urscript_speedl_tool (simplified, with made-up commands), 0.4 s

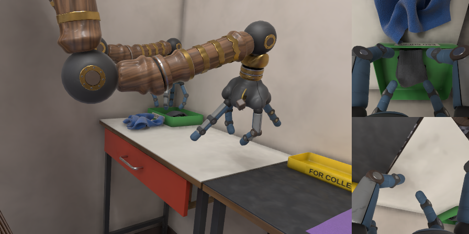R 200 192 780, 0 96 29, -41 -27 87, 42, tips 0 -30 178, 146 0 158, 0 31 179, -146 0 157. L -19 205 1340, 0 100 0, -99 0 17, 100, tips 0 60 179, 60 0 179, 0 -60 179, -59 0 179. Base. Camera 1096, 2 19 98, 100 -8 0

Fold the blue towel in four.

right: speedl(in_tool([0.005, -0.005, -0.005, 0.00, -0.01, 0.00]), a=5)
right: rq_move(200)
right: set_thumb([0.000, 0.000, 0.000])
right: set_index([0.000, 0.000, 0.000])
right: set_middle([0.000, 0.000, 0.000])
right: set_ring([0.000, 0.000, 0.000])
left: speedl(in_tool([0.008, 0.001, -0.007, 0.00, -0.01, 0.00]), a=5)
left: rq_move(124)
left: set_thumb([0.000, 0.000, 0.000])
left: set_index([0.000, 0.000, 0.000])
left: set_middle([0.000, 0.000, 0.000])
left: set_ring([0.000, 0.000, 0.000])
set_base([-0.231, -0.073, 0.015])
